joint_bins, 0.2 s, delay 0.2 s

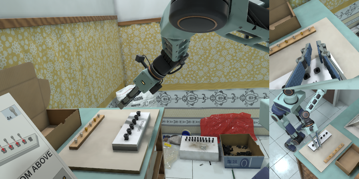R joints 152 -66 102 131 135 59 84, 509 -303 95, 66 -38 -65, -51 -86 -1, 19. Torso joints 283. Base. Camera 456 513 396, 1 -96 -29, -99 2 -11

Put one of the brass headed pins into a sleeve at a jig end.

135 123 137 100 124 111 143 35 128 128 128 128
